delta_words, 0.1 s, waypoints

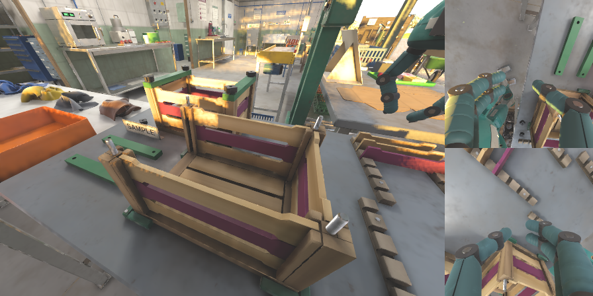R 319 105 245, 1 99 -10, 32 -10 -94, 20, tips 0 -19 145, 12 18 146, -12 18 147. L -344 41 75, 0 100 0, 28 0 96, 39, tips 0 29 145, 12 -27 146, -12 -28 147. Base. Head -5 38. Camera 293, 0 62 79, 100 0 0

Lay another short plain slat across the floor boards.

R right 68 down 1 away 36 cw 17 open 1t500501500i500500500m500500500 L right 0 tipaway 0 close 1t500500500i500500500m500500500 B500500500 E505499
